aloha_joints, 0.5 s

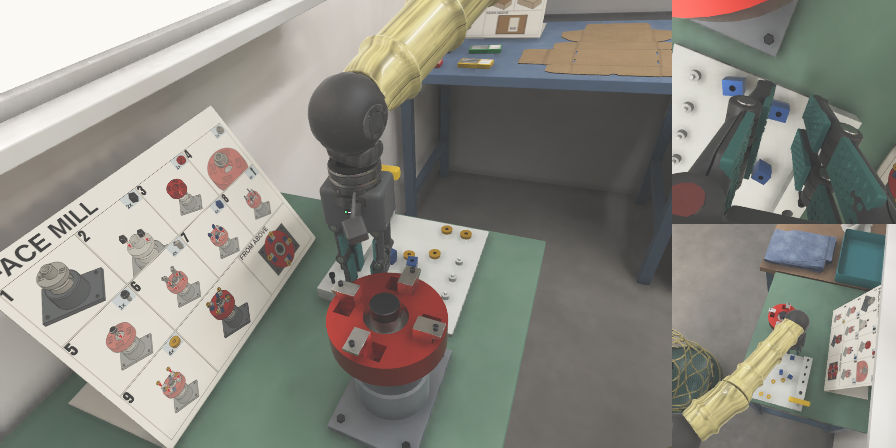R joints 110 20 62 89 -70 -71 -24, 797 11 97, 0 0 -100, 100 -9 0, 26. Torso joints 568. Base. Camera 658 434 522, 30 -73 -61, -95 -28 -14
[1.923, 0.356, 1.090, 1.560, -1.221, -1.241, -0.419, 0.23, 0.568, 0.000, 0.000, 0.000]

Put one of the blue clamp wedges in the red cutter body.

[1.891, 0.351, 1.073, 1.562, -1.253, -1.204, -0.402, 0.23, 0.569, 0.000, 0.000, 0.000]
